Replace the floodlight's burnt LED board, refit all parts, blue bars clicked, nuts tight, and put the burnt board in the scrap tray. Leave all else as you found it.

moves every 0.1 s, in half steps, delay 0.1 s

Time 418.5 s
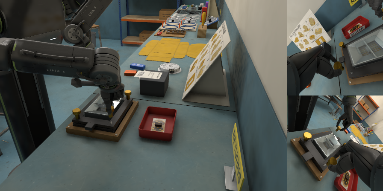C528 R470594401500600500500500600011t513522604i513554605m505538552r491535547l482535543e401537377 L456594453500600500401500485012t512478604i513445606m506462553r492466548l482466544e467501491

L486498493
hold
L497498503500498500500t503485496r500499499l500499499
hold
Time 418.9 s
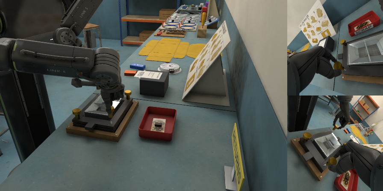C528 R470594401500600500500500600011t513522604i513555605m505538552r491535547l482535542e401537377 L453594451500600500404500472012t512478604i513445606m506462553r492466548l482466544e464500489

hold
Rt501515496r500501500
Lr499499500
hold
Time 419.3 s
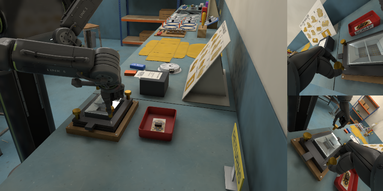C528 R470594401500600500500500600011t513522604i513554605m505538552r491536547l482535542e401537377 L453594451500600500404500472012t514478604i513446606m506462553r492465547l482465543e464500488

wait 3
L501500504
hold
hold
L500498503
hold
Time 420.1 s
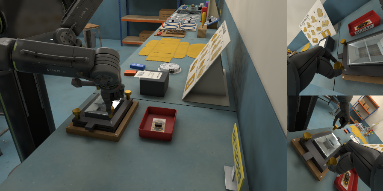C528 R470594401500600500500500600011t513522604i513554605m505538552r491536547l482535542e401537377 L453594451500600500404500472012t514478604i513446606m506462553r491464547l482465543e464500488

hold
R498508504 L501510504
R498518504 L501520507
R498524504 L501526507
R497522503 L499524506e510524494
R497518503 L500518503t500484496
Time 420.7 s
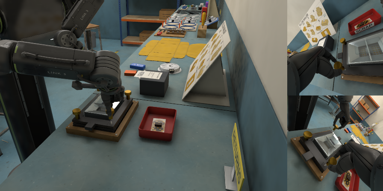C528 R470597401500600500500500600011t513522604i513554605m505538552r491536547l482535542e401539378 L453597452500600500404500472012t514478604i513446606m506462553r491464547l482465543e465503487

R497516503 L500516503
R500512503 L500512503
R500510503 L500510503500502500500
R498504501499508498500 L498506501500510500500e507510502
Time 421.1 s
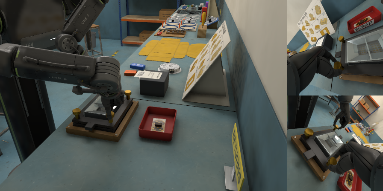C528 R470599401500600500500500600011t513522604i513554605m505538552r491536547l482535542e401540378 L454599452500600500404500472012t513478605i513446606m506462553r491464547l482465543e466505487

R497502500499522498500 L499502498500524500500e513510510
R497498500500552500500 L499498498500550500500
R497498500500580500500e438484463 L500500500500580500500
R499498498500610500500 L498500501500608500500
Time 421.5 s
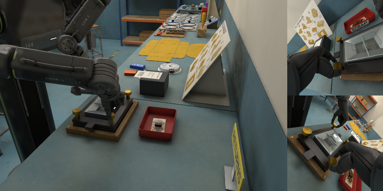C528 R470600401500600500511500599011t512523604i512555606m505538552r491536547l482535542e399540376 L454600451500600500401500484012t513479605i513446606m506462553r491464547l482465543e467506488

R499498498500626500500e428450464 L498500501500624500500e548494580
R497498500502622499500 L497498503500620500500e564518598
R498498501503610497500 L497498503498608501500t503484495i502515495
R497498503503598497500 L497500503498596501500e553528601
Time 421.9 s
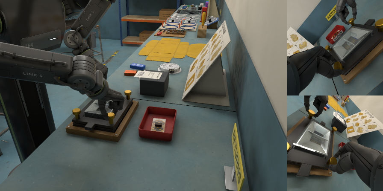C528 R470600401499600499575502567011t512523604i512556606m505538552r491536547l482535542e386530370 L454600451500600501416500554012t513478605i513446606m506462553r491464547l482465543e476506503

R495498504502590499500e505432512 L497500503498590501500e547534604
R495498504502586499500e500478503 L497498503500588500500e544544606
R495498504502586499500e494530492 L500498503500586500500t500486496e535542601
R497498503502598499500 L497500503500596500500e523532587
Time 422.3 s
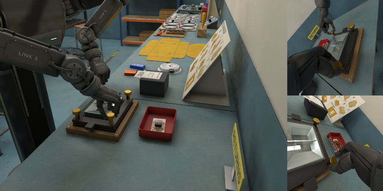C528 R470600401499600499596501526011t512523604i512556606m505538552r491536547l482535542e386521371 L454600451500600501449500586011t515477604i513445606m506462553r491464547l482465543e482509515

R497498500499616498500 L497500503500614500500e506496557
R500498500499616498500 L497500503498612501500
R498496501497594497500 L498498501497590503500
R498496501499568498500 L498498504500566503500e462428445
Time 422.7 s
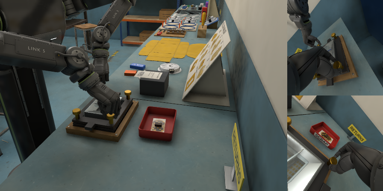C528 R470600401499600500594501467011t512524604i512556606m505538552r491536547l482535542e388528371 L453600451501600501507499600011t513476604i512444606m506462553r491464547l482465543e484510526

R497498500500552500500e537500519 L498498501500544503500
R497498500500546500500 L498498501500526500500
R497498503498544501500e538482523
R497498503498542501500e540480526
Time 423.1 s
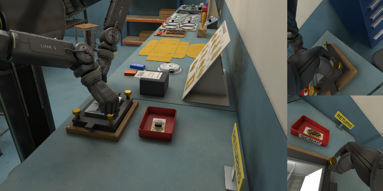C528 R470600401500600500575500434011t513523604i512555606m505538552r491536547l482535542e396528374 L453600451500600500540500592011t513476604i512444606m506462553r491464547l482465543e478500518

R497498503498530501500
hold
hold
hold
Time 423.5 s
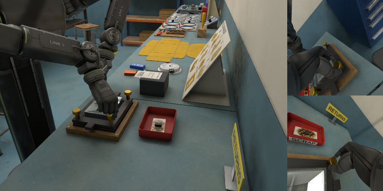C528 R470600401500600500563500422011t512523604i512555606m505538552r491536547l482535542e399526377 L453600451501600500540500591011t513476604i512444606m506462553r491464547l482465543e478500518

hold
hold
Le502504499
Le506512508
Le519530526
